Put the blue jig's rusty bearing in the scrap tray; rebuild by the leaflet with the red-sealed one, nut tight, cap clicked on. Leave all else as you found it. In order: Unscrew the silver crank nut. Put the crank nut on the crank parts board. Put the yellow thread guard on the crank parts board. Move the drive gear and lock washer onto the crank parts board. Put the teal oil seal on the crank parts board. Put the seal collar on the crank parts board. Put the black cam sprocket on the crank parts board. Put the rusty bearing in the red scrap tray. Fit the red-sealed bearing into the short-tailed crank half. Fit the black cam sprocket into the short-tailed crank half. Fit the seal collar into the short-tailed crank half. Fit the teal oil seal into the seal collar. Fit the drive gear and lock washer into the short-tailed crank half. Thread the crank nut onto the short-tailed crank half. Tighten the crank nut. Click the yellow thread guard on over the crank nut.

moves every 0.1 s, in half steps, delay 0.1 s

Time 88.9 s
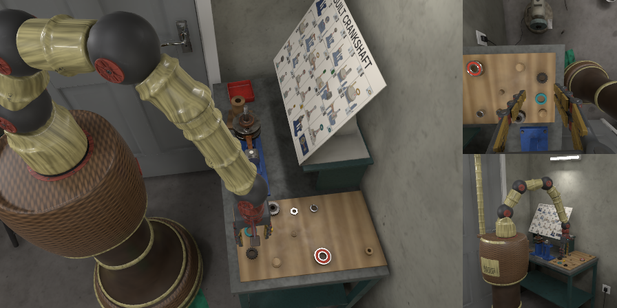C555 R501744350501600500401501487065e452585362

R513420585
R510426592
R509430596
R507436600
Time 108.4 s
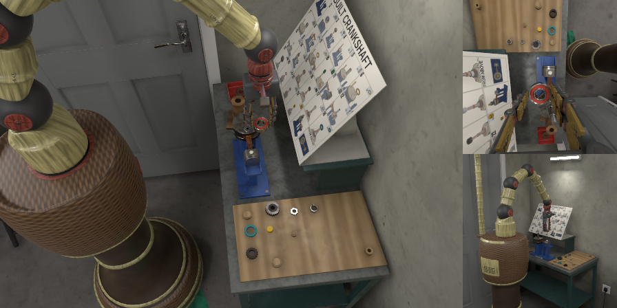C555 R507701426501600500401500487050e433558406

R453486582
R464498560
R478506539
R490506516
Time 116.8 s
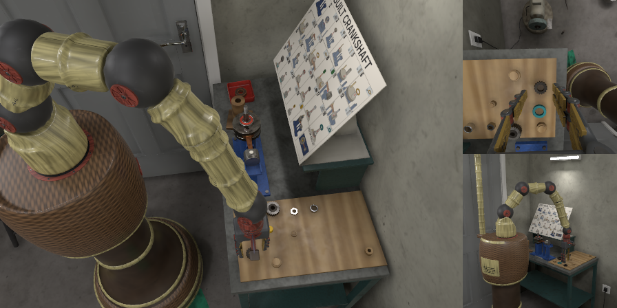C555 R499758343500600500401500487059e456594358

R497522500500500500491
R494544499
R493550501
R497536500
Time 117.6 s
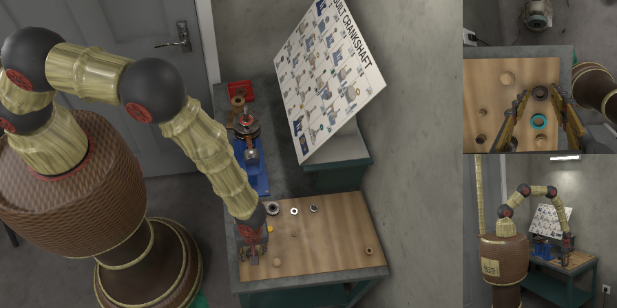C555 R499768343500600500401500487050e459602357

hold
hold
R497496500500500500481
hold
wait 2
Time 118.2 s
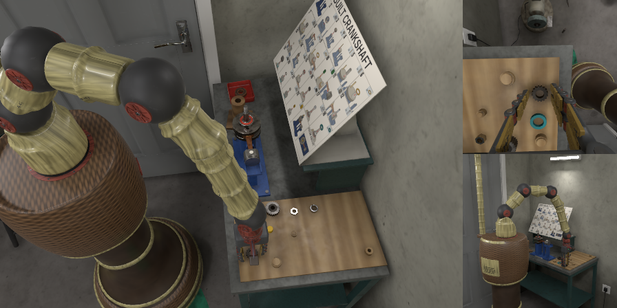C555 R499768343500600500401500487050e459602356

hold
hold
hold
hold
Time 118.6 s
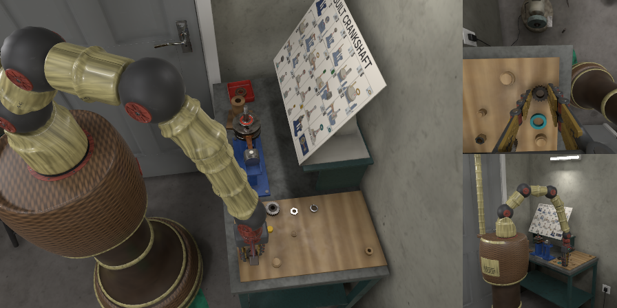C555 R499768343500600500401500487035e459602356

R498496501500500500494
hold
R498482501
R497456500
R498426504
R497408515
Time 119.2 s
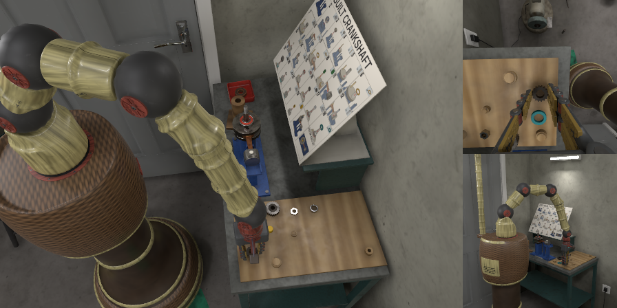C555 R499763343500600500401500487035e458599357

R497400534
R497400554
R498404571
R497410582
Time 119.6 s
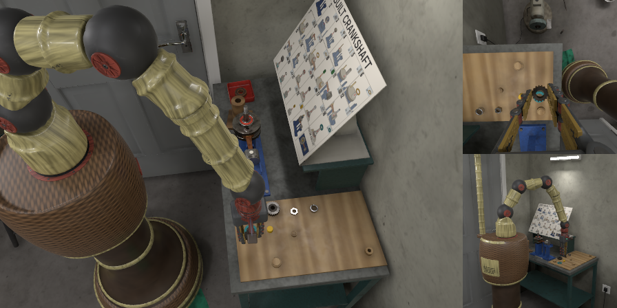C555 R499743351501600499401501487035e451583363

R498418589
R496424593
R497430598
R495434602
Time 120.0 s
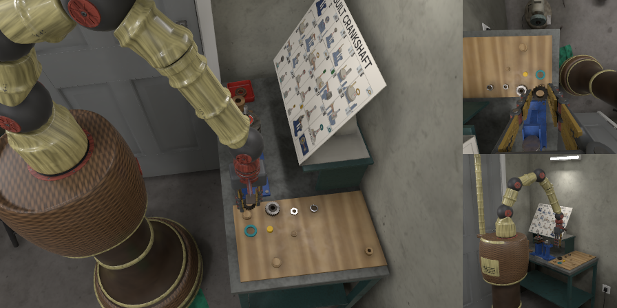C555 R499727369500600499401500487035e444569376

R498438605
R497442608
R497446608
R497448611
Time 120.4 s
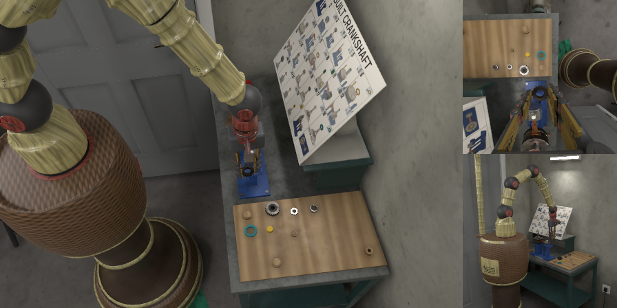C555 R498715391500600499401500487035e437561388

R496450612
R497454613
R497458613
R498462615
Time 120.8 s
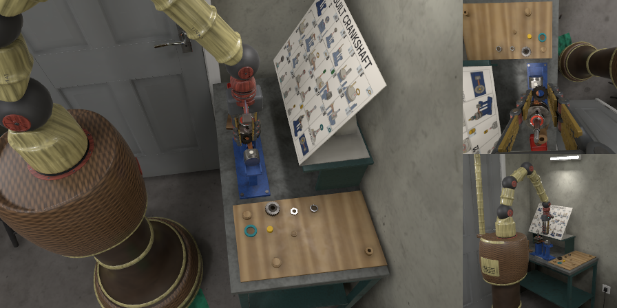C555 R498705414500600499401500487035e431556399

R498468612
R499476607
R498490587
R498502561
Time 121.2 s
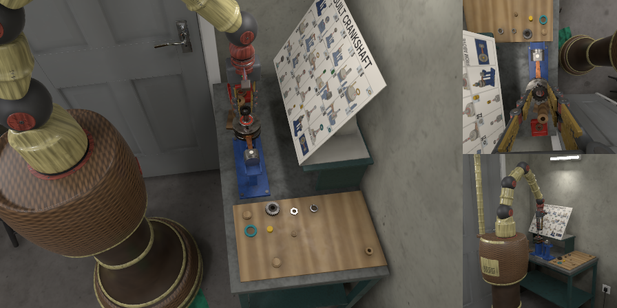C555 R498700438500600499401500487035e429556411

R498508533
hold
R499498498500500500500
hold
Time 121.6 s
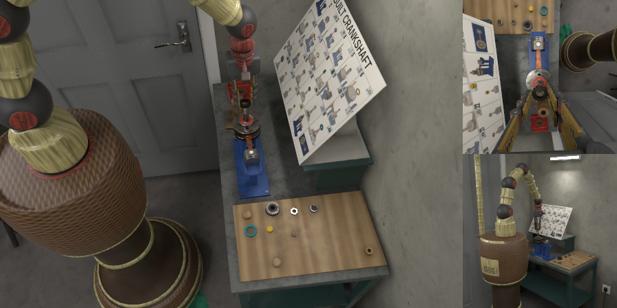C555 R498701443500600500401500487035e430557413

hold
hold
hold
hold
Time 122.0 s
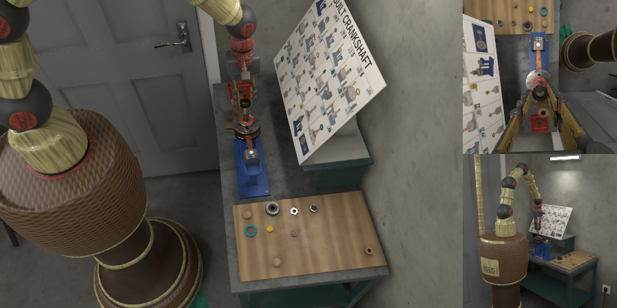C555 R498701443500600500401500487035e430557413

R499496496
hold
hold
R499498496
hold
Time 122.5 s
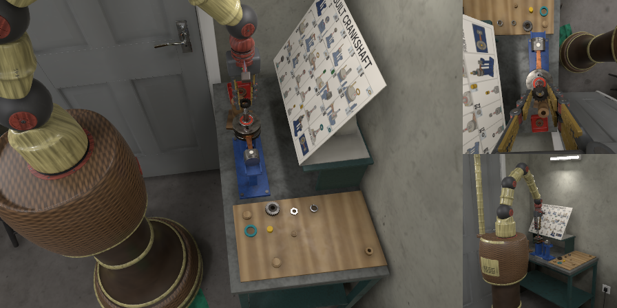C555 R498701443500600500401500487035e430557413

R499500496
R500512497
R500530497
R500538497
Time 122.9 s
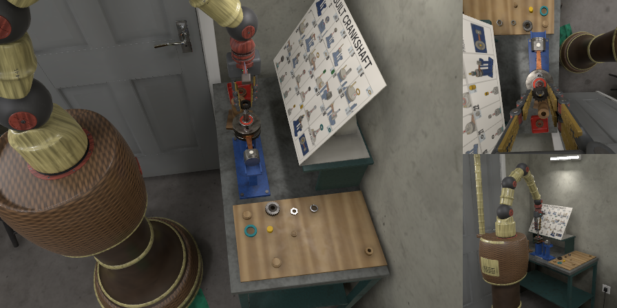C555 R498703442500600500401500487035e430558413

R500536497
R497528497
R497518497
R497508497
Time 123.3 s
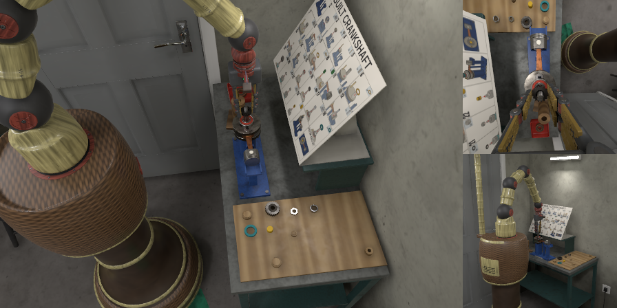C555 R498711442500600500401500487035e434562415

hold
hold
hold
R499516496
R499536496
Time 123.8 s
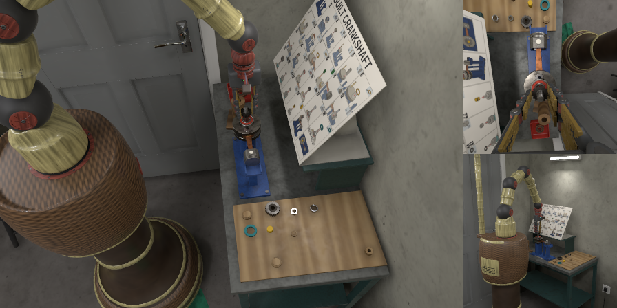C555 R498712442500600500401500487035e435563415

R499542496
R499532496
R497514497
R497502497
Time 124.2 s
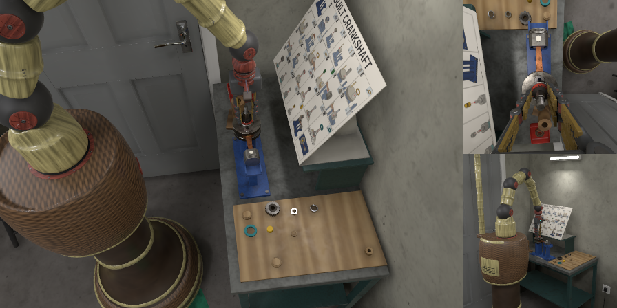C555 R498720442500600500401500487035e438567417

hold
hold
R497500497500500500510
hold
hold
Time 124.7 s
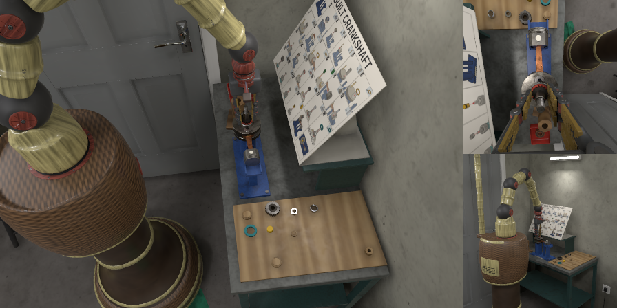C555 R498720442500600500401500487035e439567417

hold
hold
hold
R500488497
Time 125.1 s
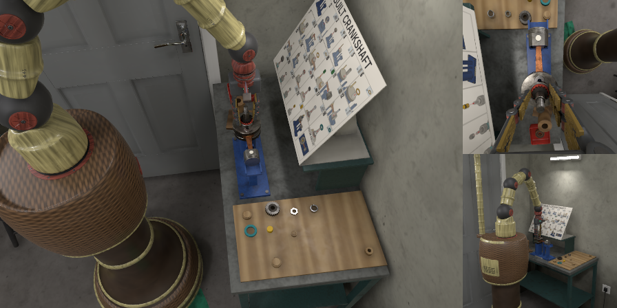C555 R498720442500600500401500487045e439567417

R500470497
R499448498
R497428497
R497424497
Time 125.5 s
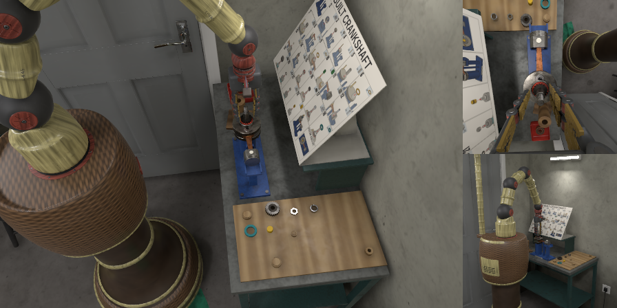C555 R498713442500600500401500487045e436564416

R500430497
R500448490
R501462476
R506474454
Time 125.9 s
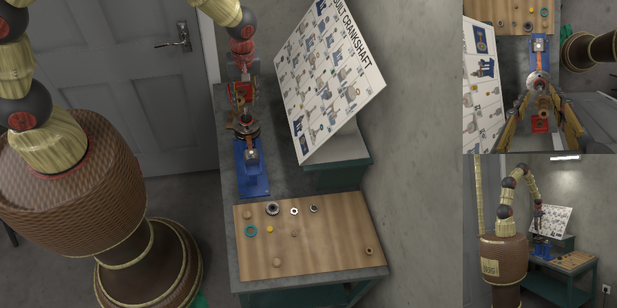C555 R498701441500600500401500487045e430557413

R512482426
R521488405
R529496396
R538508397500500500500
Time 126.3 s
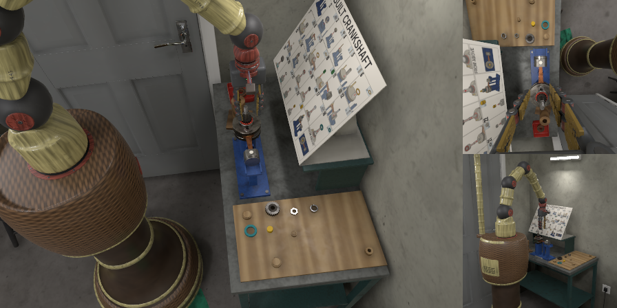C555 R501698426500600500401500487045e429554406

R547516402
R555522409
R560528415
R565536421
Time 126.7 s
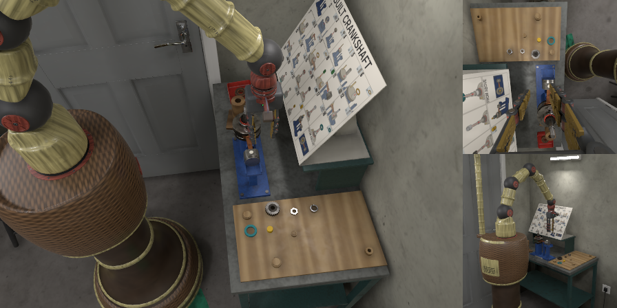C555 R512702406500600501401500487045e436558397

R569542426
R571548435
R573554443
R573562453
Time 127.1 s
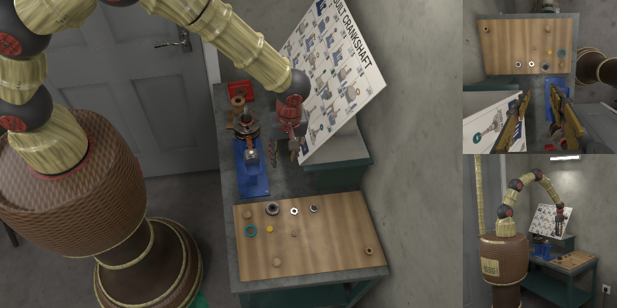C555 R527711391499600500401499487045e448568390

R571570460
R567576469
R562582475
R555588481
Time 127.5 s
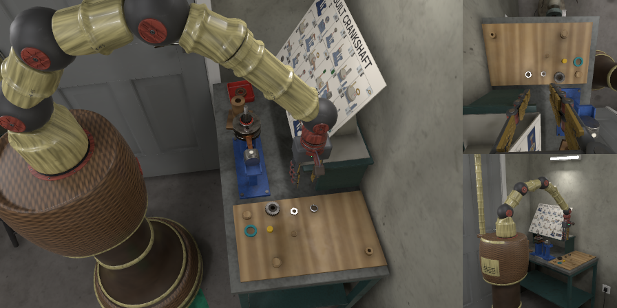C555 R541726383499600500401499487045e461585385

R547594488
R536596494
R524594498
R516578500
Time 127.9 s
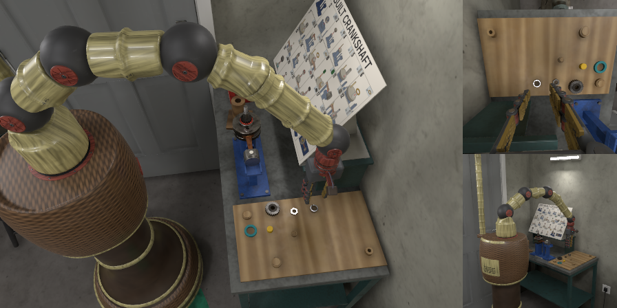C555 R551746380499600500401499487045e471605383

R504558502500500497500
R500534503
hold
R497500503
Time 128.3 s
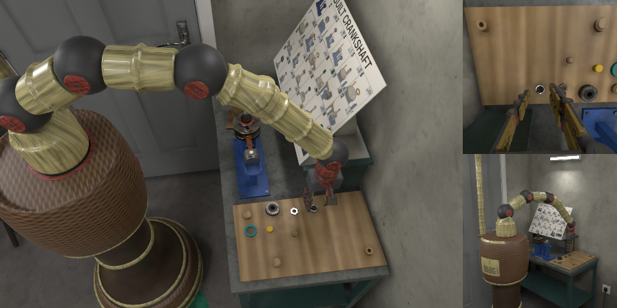C555 R552758379499600500401499487045e474617383

hold
hold
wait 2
R498496504
R497496505
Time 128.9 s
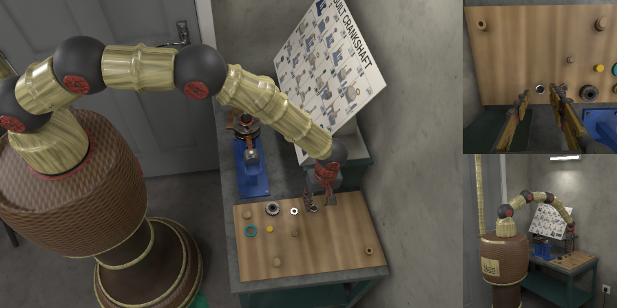C555 R552758380500600500401500487045e474617383

hold
hold
hold
R496518501500500500495
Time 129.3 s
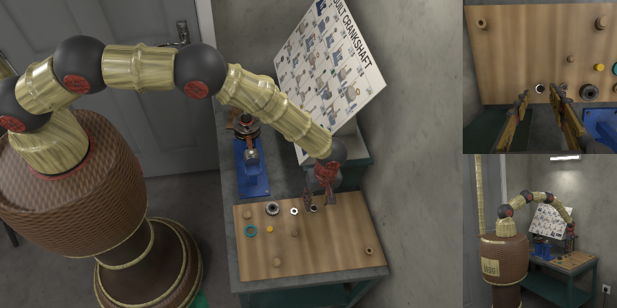C555 R552758380500600500401500487045e474617383

R496540501
R496548501
R498534501
R497516503
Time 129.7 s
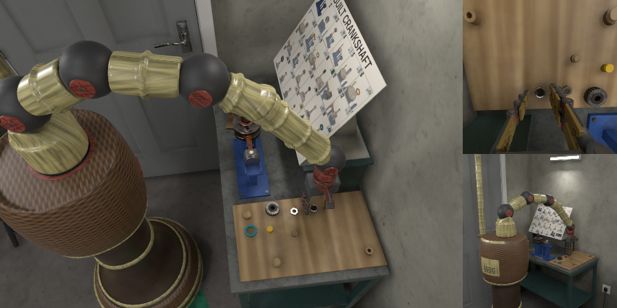C555 R552767380499600500401499487041e476624383

R496502501
hold
hold
hold
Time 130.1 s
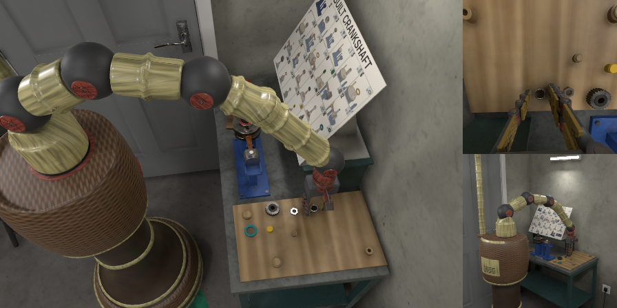C555 R552767380500600500401500487040e476625383

hold
R496496501500500500480
hold
hold
R498496501
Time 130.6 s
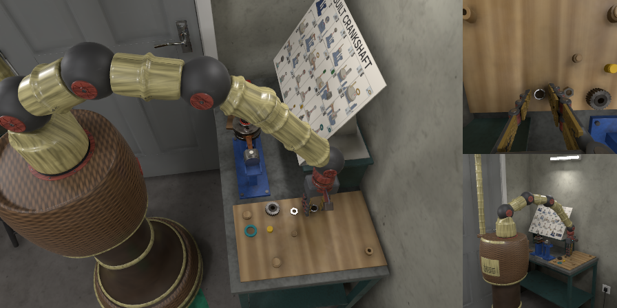C555 R552767380500600500401500487034e476625383

hold
hold
hold
hold
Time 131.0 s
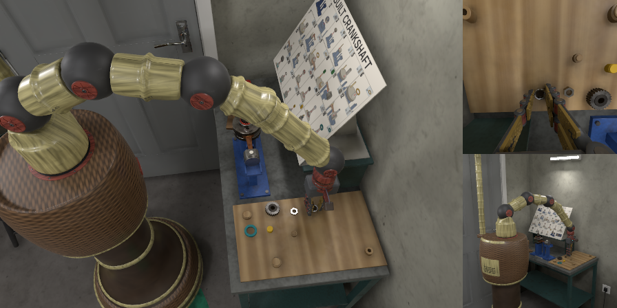C555 R552767380500600500401500487024e476625383

R497482500499500498494
R497458500
R496428501
R491408502
R484396505
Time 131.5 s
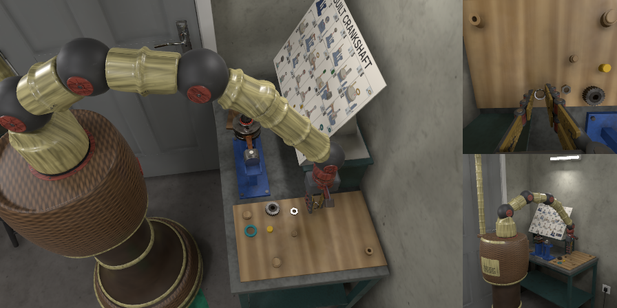C555 R552760380501600500401501487024e474618383

R474388509
R460388512
R450390515
R440396521
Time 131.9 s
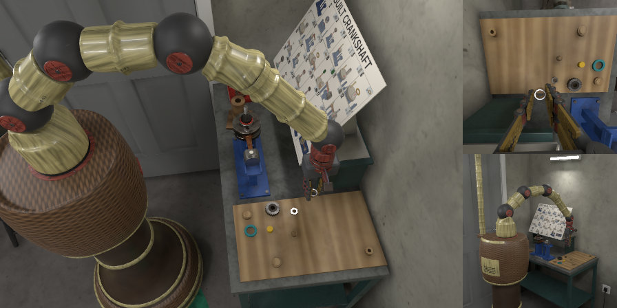C555 R547739381501600500401501487024e468598384

R432402527
R424412536
R423418545
R419426553
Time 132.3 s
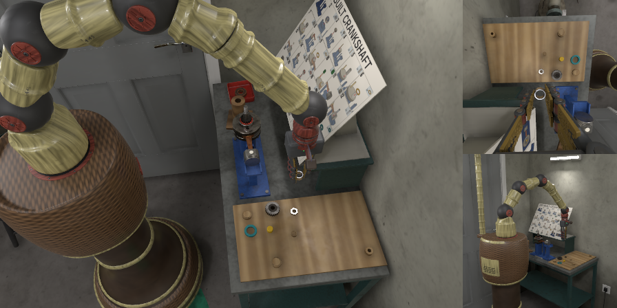C555 R532717388502600500401501487024e452573388

R420432560
R422440569
R423448576
R427456585
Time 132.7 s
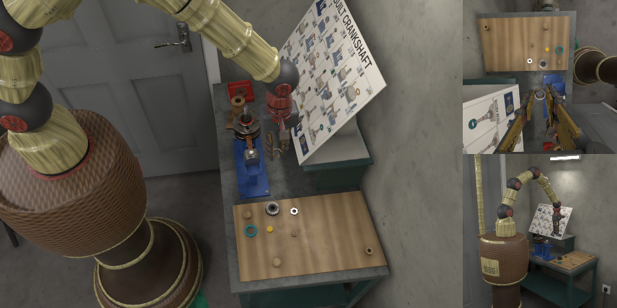C555 R518706399501600499401501487024e442563393

R434464593
R441472599
R448480604
R458490607
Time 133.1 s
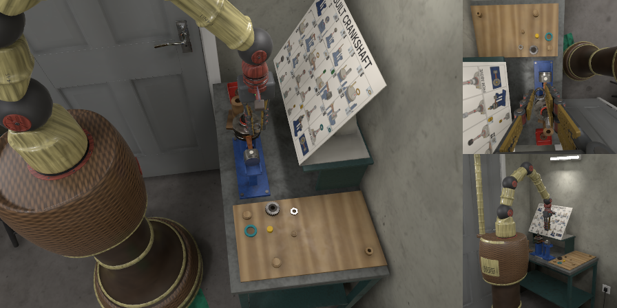C555 R503698420501600499401501487024e429554404

R468500603
R480510586
R490518560
R495516532
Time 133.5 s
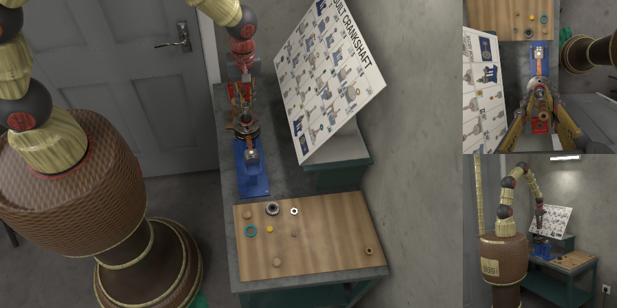C555 R498698438501600499401500487024e428555411

R498506510
Re516502510
R497496497
hold
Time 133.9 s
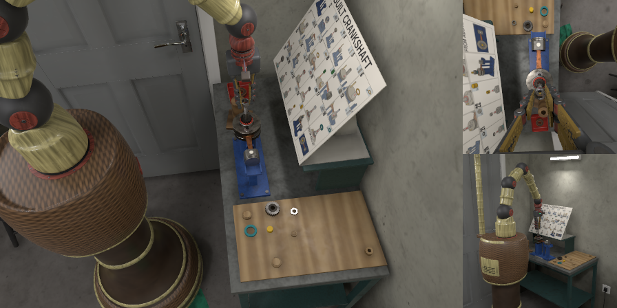C555 R498700443500600500401500487024e429556413

hold
hold
hold
R501498494
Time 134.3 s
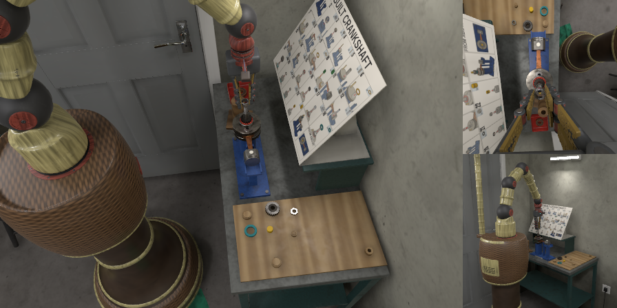C555 R498701443500600500401500487024e429556413

hold
hold
hold
R499514498
R500530497
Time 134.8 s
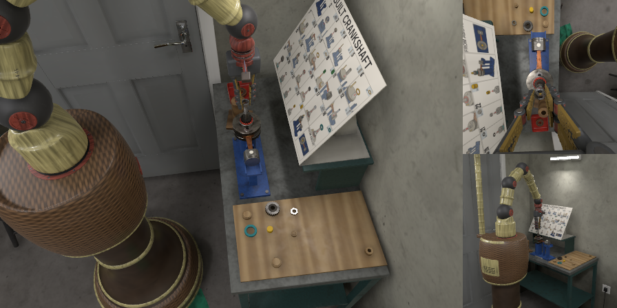C555 R498701443500600500401500487024e430557413

R500540497
R500534497
R497526497
R497516497
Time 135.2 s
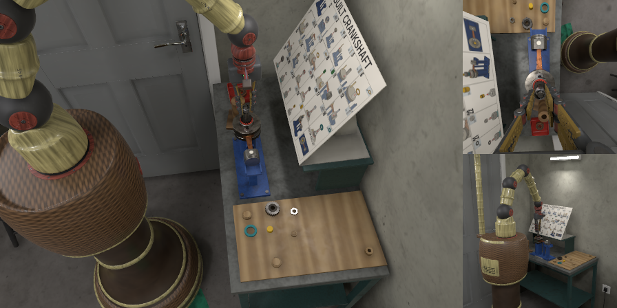C555 R498708443500600500401500487024e433561415

R497508497
hold
hold
hold
